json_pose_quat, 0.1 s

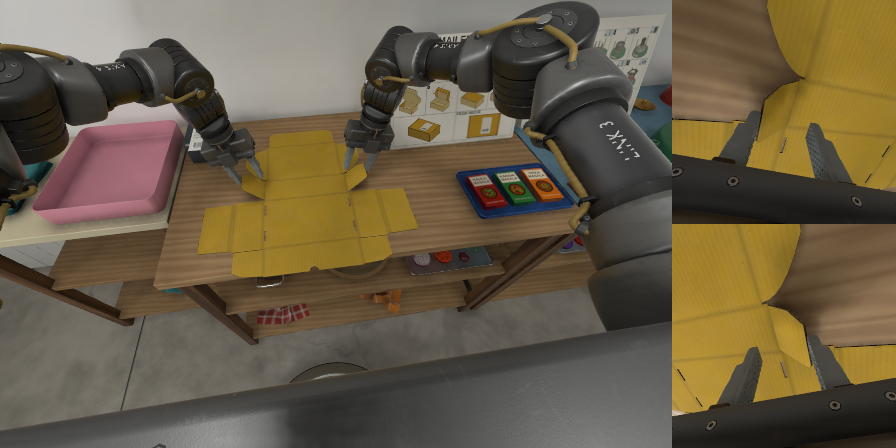R 655 -146 69, 0 22 -98, -1 -98 -22, 51. L 655 146 70, 0 -22 -98, 0 -98 22, 51. Base. Head -8 55. Camera 119 -10 574, 57 -8 -82, -14 -99 0
{"right": {"position": [0.655, -0.146, 0.069], "rotation": [0.111, -0.994, 0.003, -0.001], "gripper": 0.051}, "left": {"position": [0.655, 0.146, 0.070], "rotation": [0.109, 0.994, 0.002, 0.002], "gripper": 0.051}, "base": [0.000, 0.000, 0.000], "head": [-0.141, 0.961]}

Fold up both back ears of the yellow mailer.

{"right": {"position": [0.655, -0.134, 0.076], "rotation": [0.150, -0.989, -0.001, -0.001], "gripper": 0.050}, "left": {"position": [0.655, 0.133, 0.076], "rotation": [0.148, 0.989, -0.002, 0.000], "gripper": 0.050}}
